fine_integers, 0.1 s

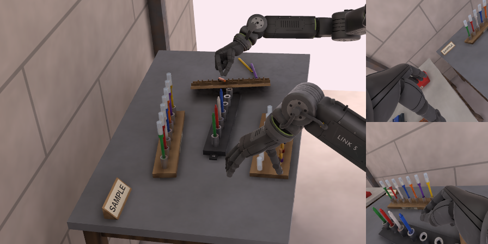R 556 -245 949, -6 83 -56, 100 7 0, 0, tips 12 35 104, 14 44 106, 5 37 57, -8 35 50, -18 34 46. L 363 437 1117, 0 0 -100, -100 0 0, 81, tips 13 10 103, 18 -89 104, 3 -90 105, -11 -90 102, -24 -88 86. Base. Camera 217 1435 1929, 23 -80 -56, -97 -22 -9
55624,-24505,94949,-15609,-16764,-8371,0,1210,3521,10442,1377,4430,10558,515,3685,5668,-798,3467,5010,-1808,3397,4592,36335,43673,111711,22199,-22204,-6,8060,1264,1037,10329,1773,-8906,10425,335,-8955,10524,-1055,-9011,10210,-2365,-8789,8573,0,0,0

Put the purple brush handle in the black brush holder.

55498,-24941,94806,-15682,-16873,-8316,0,1286,3843,10325,1448,4137,10446,510,3681,5643,-798,3466,5105,-1793,3396,4622,36352,43649,111710,22204,-22209,1,8060,1264,1037,10329,1773,-8906,10425,335,-8955,10524,-1055,-9011,10210,-2365,-8789,8573,-3,-5,0
